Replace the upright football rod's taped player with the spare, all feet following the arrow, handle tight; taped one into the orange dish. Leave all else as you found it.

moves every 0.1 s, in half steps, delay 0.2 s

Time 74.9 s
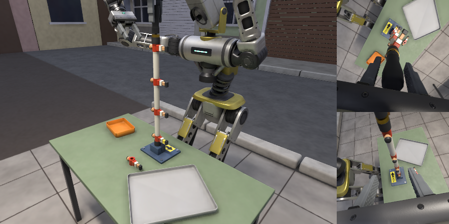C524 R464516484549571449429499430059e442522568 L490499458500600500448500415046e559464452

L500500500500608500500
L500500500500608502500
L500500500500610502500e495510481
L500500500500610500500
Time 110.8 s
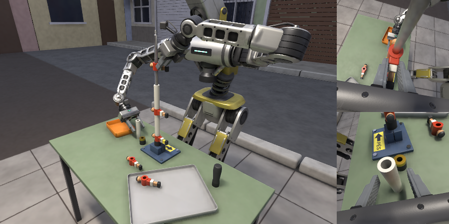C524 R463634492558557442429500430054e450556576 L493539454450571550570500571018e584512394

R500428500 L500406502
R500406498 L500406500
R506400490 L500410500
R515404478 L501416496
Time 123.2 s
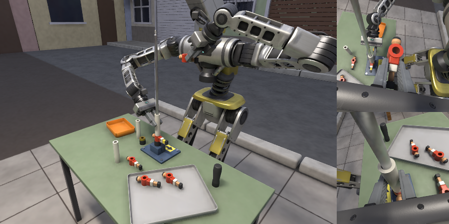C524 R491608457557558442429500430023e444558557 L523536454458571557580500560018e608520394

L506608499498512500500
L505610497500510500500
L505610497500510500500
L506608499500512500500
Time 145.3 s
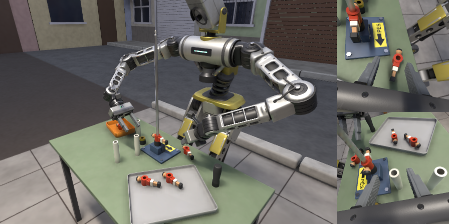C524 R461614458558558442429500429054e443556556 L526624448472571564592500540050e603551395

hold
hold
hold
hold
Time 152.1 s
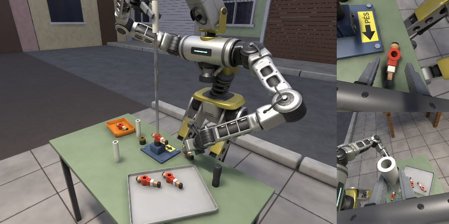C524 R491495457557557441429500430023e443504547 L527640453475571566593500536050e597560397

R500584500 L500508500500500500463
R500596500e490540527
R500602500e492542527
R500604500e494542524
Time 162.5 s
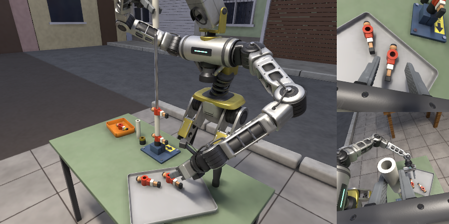C524 R491491457557557442429500430023e444500546 L510631403450571550571500571050e596554395

R500532500e495514512 L490546511
R500538500 L495534503
R500560500 L498518500
R500582500 L500508500500500498463
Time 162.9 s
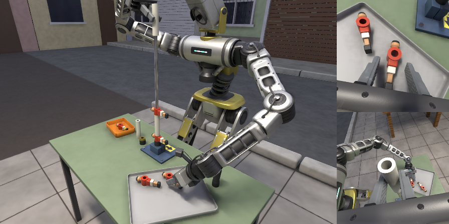C524 R491498456557557441429500430023e443503548 L507642405450571550571500571050e590560397

R500596500
R500604500 L500500500500500500500
R500606500e493540522
R500606500e495538520
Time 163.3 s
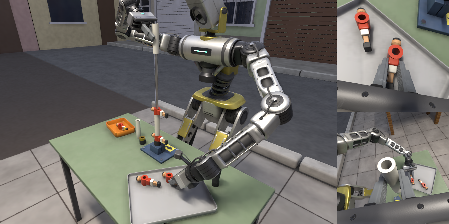C524 R491517456557557441429500430023e441511552 L507644405450571550571500571018e589562398

R500606500e495540514 L500500500500500500494
R500606500e496542509
R500604500e498538507
R500604500e498538507 L500496500
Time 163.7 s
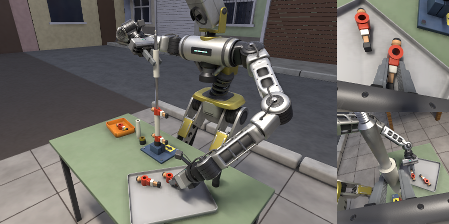C524 R491540456558557442429500430023e439520556 L507644405450571550571500571018e589562398

R500602500e499536502 L500476500
R500594500 L500452500
R500572500 L500426500
R500548500 L500406500
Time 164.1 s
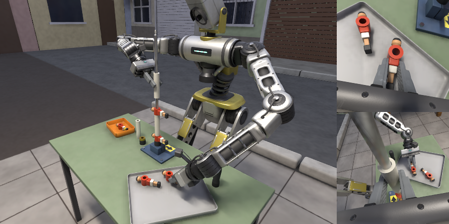C524 R491563456558557442429500430023e439528558 L507640405450571550571500571018e590561397

R500530500 L500396502e531438484
R500522500500500500531 L499396506e526442488
R500512500 L497396511e525446492
L497396511e523448494
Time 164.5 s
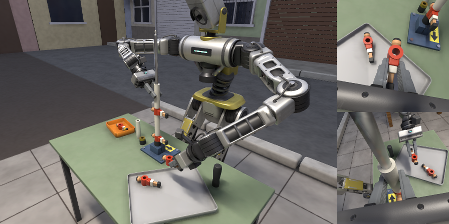C524 R491573456558557442429500430029e439533557 L507619406450571549570500571018e596549394

L496396516
L495398520
L494398518
R497500503 L494398518
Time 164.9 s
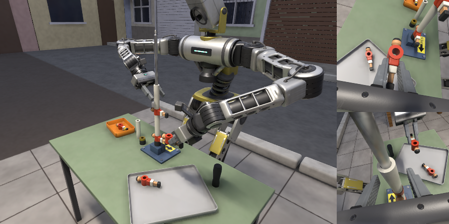C524 R491574456558557442429500430054e439534557 L506596409450571550571500571018e601538392

R485500514 L493396520
R470500530 L493398522
R454502548 L495398520e500458502
R443508561 L495396520
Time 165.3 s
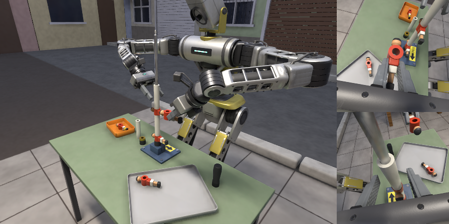C524 R489574459558557442429500430054e439534559 L505574413450571550571500571018e604530392

R440522566 L495396520
R444536567 L493398520
R448548566 L493398520
R452554563 L495398520
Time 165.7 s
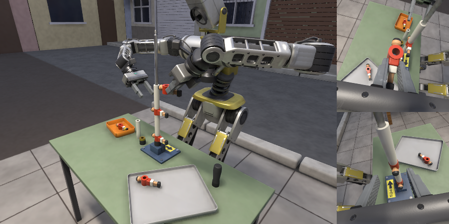C524 R477578472558557441429500430054e444536574 L504551417450571550571500571018e603521393

R454556563 L495398520e479454507
R453556561 L493398520e478452510
R457562558 L493398520e474454511
R461570553 L493398520e472454513
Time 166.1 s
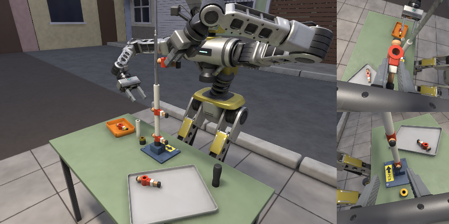C524 R467588485558557441429500430054e449536585 L502531421450571550571500571018e599512394

R470578538 L494400524e469452516
R481582525 L490406535e468452520
R493568512 L483430558e468456520
R497548503 L476458580e470462520
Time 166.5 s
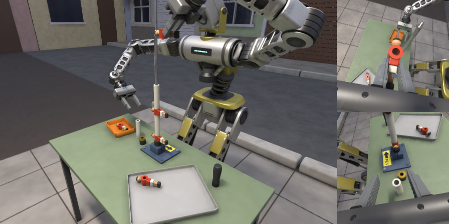C524 R458605496558557442429500430054e451538587 L501506427450571550571500571018e592502397

R500526500 L473486593
R500508500 L473506593
L479512575
L486510553
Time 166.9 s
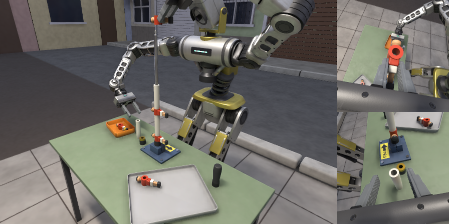C524 R458614497558557442429500430054e449542584 L496498445451571550571500571018e585493401

L494506526
hold
L500500498500502500500
L500500498
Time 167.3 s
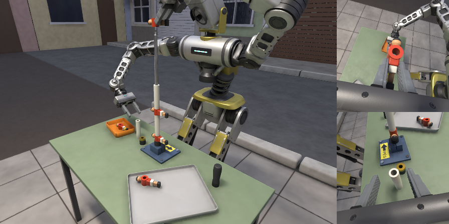C524 R458614497558557442429500430054e449542584 L493500455450571550571500571018e581491403

hold
R500502500 L502502500
R505514495 L502512500
R510532489 L500524500
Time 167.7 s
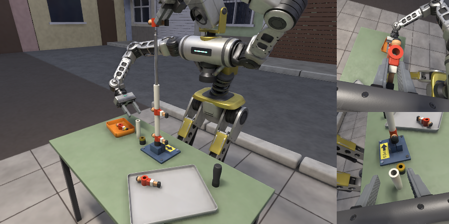C524 R458614497558557442429500430054e449542584 L493500455451571550571500570018e581491403

R517552484 L500530498
R520562479e487530464 L500528500500498500500
R518558481 L500530500
R513548486 L500536500e509508494
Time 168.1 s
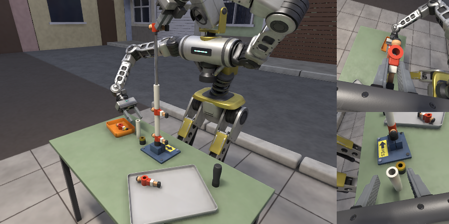C524 R461623495558557442429500430054e448545580 L493505455451571550571500570018e582493402

R507538494 L500554500e510516489
R503526497 L500576500e511526485
R500516500 L500592498e508534484
R500508498500500500464 L500598500e506534484
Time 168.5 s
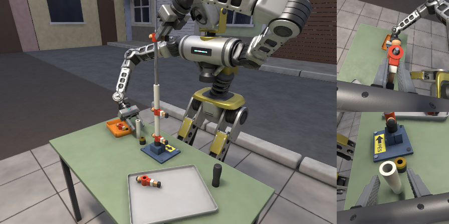C524 R463633492558557442429500430054e447551574 L493515455450571550571500571018e584495400

R500502500 L500600500
L502600500
L502596500
L500588500
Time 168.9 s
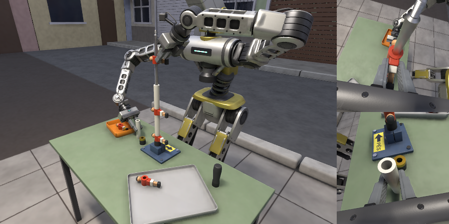C524 R463634492558557442429500430023e447552573 L493537455450571550571500571018e585503396

R500500500500500500494 L500566500
L500542500
L500526500
R500496500 L500520500500500500532e498500500
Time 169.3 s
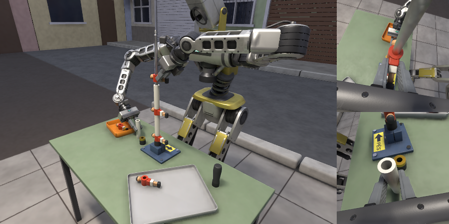C524 R463634492558557442429500430023e447552573 L493554455450571550571500571018e584511394

R500476500 L500512500
R500452500 L502504500
R500426500
R500406500
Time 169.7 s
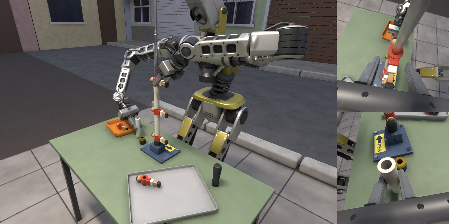C524 R463632492558557442429500430023e447551574 L493558455450571550571500571050e584511394

R501396498
R503394495 L501500498
R505394495 L515500484
R506396492 L533500467
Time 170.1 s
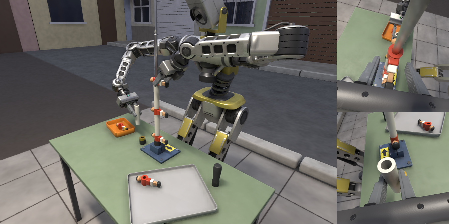C524 R463610492557557442429500430023e448542582 L493558455450571550571500571050e584512394

R508396490 L551500446
R510396489 L560508432500498500500
R509396487 L540530428500494500500
R509398487 L513556429500488500500
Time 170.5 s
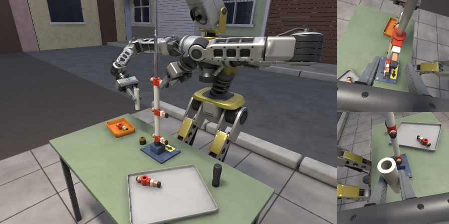C524 R464587490557557442429500430023e451535588 L501558446450571550570500571050e594515393

R509398487 L488574433500484498500
R511396487 L475582440500482500500e491522496
R509396487 L470584444500482500500
R509398487e487480482 L470584444500482500500e487516497
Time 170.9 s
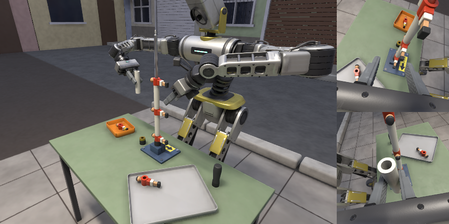C524 R467564487557558442429500430023e452532590 L503571431446571545563500577050e604523393

R509398487 L470584444500480500500e478530495
R511396487 L470584444498480500500e474534494
R511396487 L470582444498480500500
R509396487 L472582443500482500500
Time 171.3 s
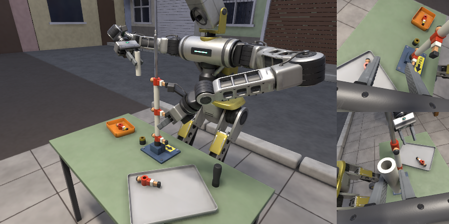C524 R469541485557558442429500430023e450529586 L497590418440571537552499586050e599528392

R509398487 L475586447500482500500
R509398487 L476588452498484500500
R509398487 L481592464498488500500
R511398487e490452451 L488592476500492500500
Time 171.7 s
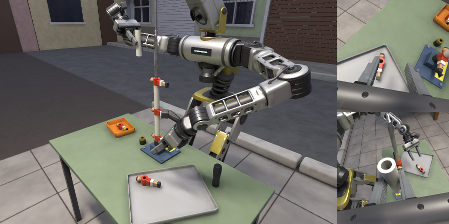C524 R471518482558557442429500430023e446523578 L490609406435571528540500592050e592538391

R514398482e493446448 L495576487
R521404474e497446445 L499552496
R535430457e500448440 L500526500
R550458436 L500508500500498500500
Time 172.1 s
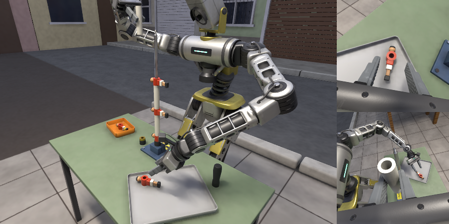C524 R474495478558557442429500430023e443512567 L488627402434571525535500594050e587550394

R560486424
R560504424
R549512439
R533512457
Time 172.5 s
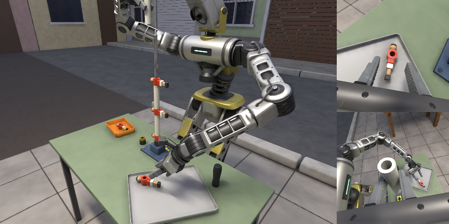C524 R485488464558557442429500430023e443503553 L488629402434571525535500594050e586553395

R516506480 L500500500
R505502495
hold
hold
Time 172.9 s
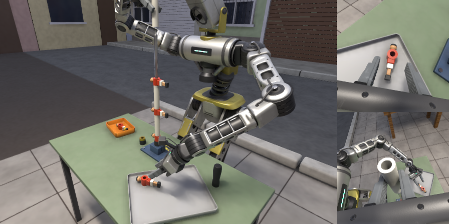C524 R491489456558557442429500430023e444501545 L488629402434571525535500594050e586552395

R498512500 L490518502
R498526500 L483538506
R498532500 L480552509500502502500
R500530500499500502500e497510515 L481554507
R502532500e497508515 L487546505
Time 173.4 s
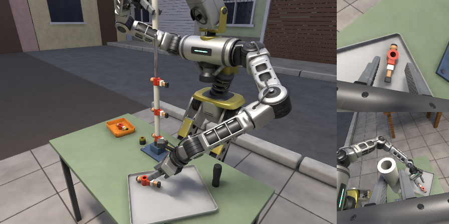C524 R491492456558557441429500430023e443502545 L486633402434571525535500594050e583556396

R500540500 L494532501
R498560500 L498518500
R500584500 L500508500498500500463
R500598500
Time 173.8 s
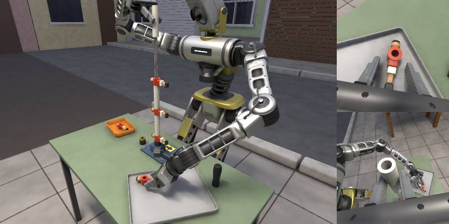C524 R491500456557557441429499430023e442505548 L483643403433570526536500593050e579564400

R500604500
R498604500e494542524 L500500500
R498596500e497534519
R500572500
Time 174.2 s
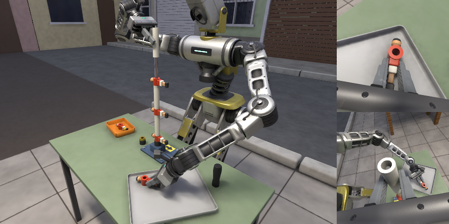C524 R491520456557557441429499430023e440515553 L483644403433570525536501593018e579565400

R500548500 L500500500500500500494
R500532500
R500522502500500500531 L500496500
R500512500 L500476500
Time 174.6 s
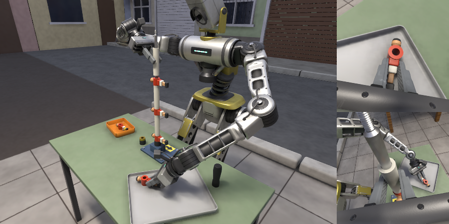C524 R491537456557557441429499430023e439521556 L483644403433570525536501593018e579565400

L500452498
R500500500 L500426500
L500406502
L499396504501502498500
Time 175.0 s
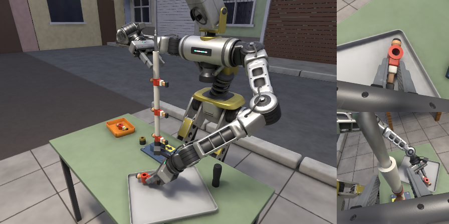C524 R491540456557557441429499430054e439522556 L483638403433570525535501593018e580561398

R497500503 L499396506501504498500e514422480
R483500516 L500396510500506500500e517430486
R465502535 L503396514500508500500e516436490
R447510554 L502396518500508500500
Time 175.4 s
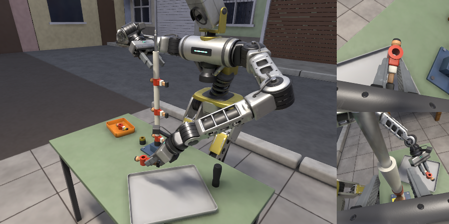C524 R491540457557557441429499430054e439522557 L483617404434571526536500593018e584544393

R439526562502500501506 L501396520502510500500
R450558549505500503500 L503396520502512500500
R468588530505500505500 L503398522500512500500
R479604522505500505500e509520527 L503398520500510502500
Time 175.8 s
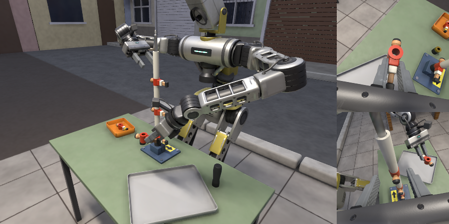C524 R482542465557557441429499430054e442527570 L484596407435571529541501591018e588531391

R482606519505500505500e508518517 L503398522500510500500
R482604519505500505500e505516513 L503398522500512500500
R482606519505500505500 L501398522500512500500
R481604517506500507500 L501398520500510500500e496458507
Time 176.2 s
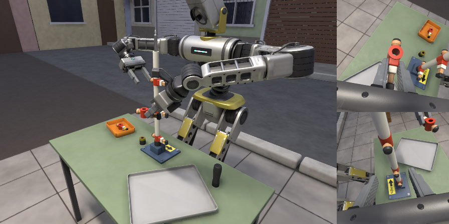C524 R475564473555562444429499430060e444532576 L485571412438571535549500587018e590522392

R481604517506500507500 L503396522500510500500e494456508
R482604519505500505500 L503398522502512500500e490462509
R482606519505500505500 L503400520502512500500e486464510
R481606517505500505500 L503398522500510500500e484462512
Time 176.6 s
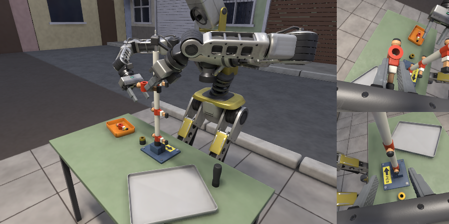C524 R471587477553566446429499430060e445536577 L486548417441571540557501582018e590513393

R485604514505500505500 L503396522500510500500e483460514
R488604511 L503398522500510500500e477460516
R492602508503500503500 L503398522500512502500e476460518
R495582505 L504400526500512502500
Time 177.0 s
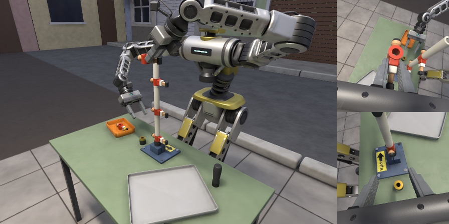C524 R467611481551569449429500429060e444542574 L486525422445571545563500578018e586505396

R499556502 L507406535500510500500
R500528500 L511430561500508500500
L516458583
L519486594500502500500
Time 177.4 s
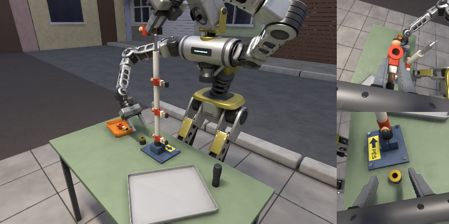C524 R466629482550571450429500429060e444550569 L488503428449570549570500572018e581496400

L519506594e515480509
L515514577
L511510553
L506506525
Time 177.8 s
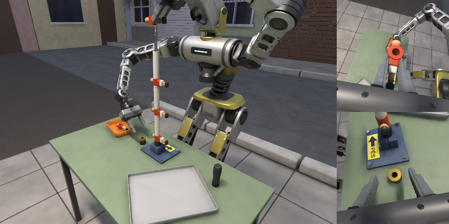C524 R466630482550571450429500429060e444550569 L491499448450571550571501570018e582491403

hold
hold
hold
R500500498500494500500 L500512500
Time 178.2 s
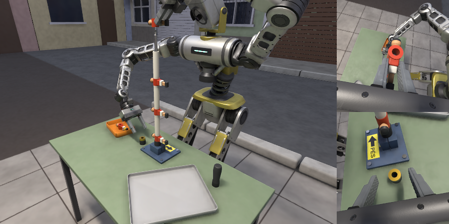C524 R466630482550571450429500429060e444550568 L493500455450571550571501570018e583489404

R500498498500486500500 L500522500
R500498498500476500500 L500528500502500500500
R497500497500468500500 L500528500
R499500496500466500500 L500530498
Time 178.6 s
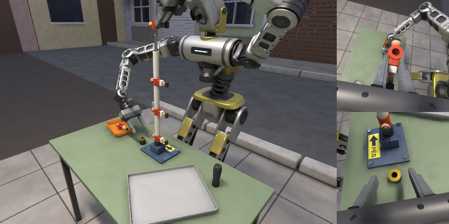C524 R466630482552571452433500426060e444550567 L493503455450571550571500570018e583490403

R499500496500466500500 L500534498
R498500499502466500500 L500548500
R498500499502466500500 L500562500
R497500497500466500500 L500554500e506516492
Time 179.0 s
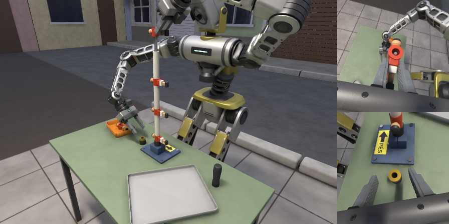C524 R466630481562571467453499412060e442553559 L493509455450570551571500570018e584493401

R497502497500466500500 L500536500e503506497
R504518499500470500500 L500524500
R512534499500474500500 L502520500500500498532
R520550497500484500500 L500512500
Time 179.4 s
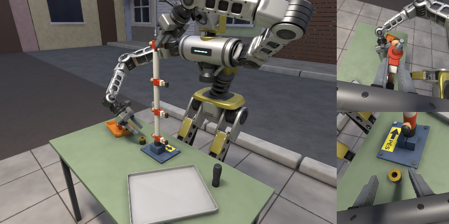C524 R465630480569571484478500402060e442555549 L493520455450570551571500570018e585497399

R522556497
R514548499
R506534499
R502520500
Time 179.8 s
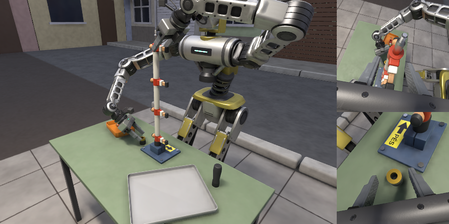C524 R469640480571570493491500400060e444561542 L493523455451571551571499570050e585498399

R500508500500500500460 L503500497
L518500481
L536500462
L556500443
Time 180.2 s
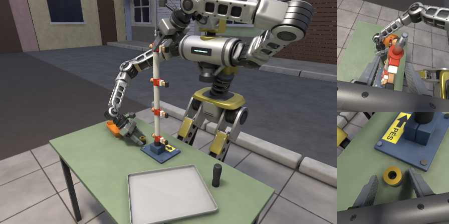C524 R469645480571570493490500400058e446564540 L493523454451571551571499570050e585498399

L569500430
R500500500 L576502424e584536498
L575508426500496498507
L561524440502484491500
